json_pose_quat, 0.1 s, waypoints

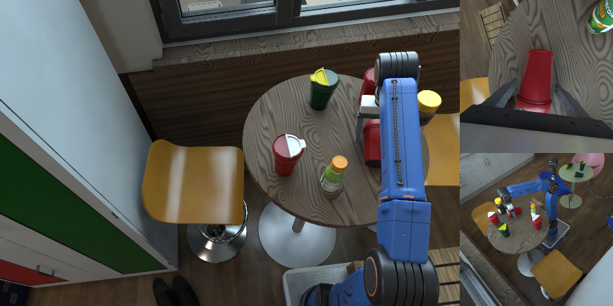R 133 -488 1059, -12 14 -98, 92 -37 -16, 101. Camera 593 4 1907, 0 -52 -86, -99 10 -7
{"arm": {"position": [0.133, -0.488, 1.059], "rotation": [0.091, -0.827, -0.554, 0.012], "gripper": 0.101}}

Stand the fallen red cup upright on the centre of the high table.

{"arm": {"position": [0.132, -0.488, 1.054], "rotation": [0.099, -0.827, -0.553, 0.001]}}
